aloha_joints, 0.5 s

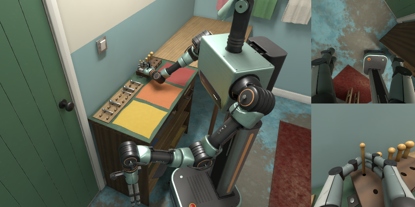R joints -32 49 81 126 64 41, 311 -758 880, 39 -92 -5, -92 -39 1, 2, tips 0 -10 145, 12 10 146, -12 10 146. L joints 28 0 88 0 -115 90, 545 237 894, 0 0 -100, 0 -100 0, 126, tips 0 75 145, 12 -74 147, -12 -74 147. Torso joints 742. Base. Camera 581 764 1828, -19 -73 -66, -97 24 1
[0.483, 0.000, 1.531, -0.001, -2.012, 1.571, 1.00, 0.000, 0.075, 0.145, 0.012, -0.074, 0.147, -0.012, -0.074, 0.147, -0.558, 0.863, 1.412, 2.196, 1.109, 0.712, 0.02, 0.000, -0.010, 0.145, 0.012, 0.010, 0.146, -0.012, 0.010, 0.146, 0.742, 0.000, 0.000, 0.000]

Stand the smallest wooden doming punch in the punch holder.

[0.483, 0.000, 1.531, -0.001, -2.012, 1.571, 1.00, 0.000, 0.075, 0.145, 0.012, -0.074, 0.147, -0.012, -0.074, 0.147, -0.519, 0.819, 1.360, 2.143, 1.078, 0.724, 0.00, 0.000, 0.001, 0.141, 0.012, 0.000, 0.142, -0.012, 0.001, 0.143, 0.742, 0.000, 0.000, 0.000]
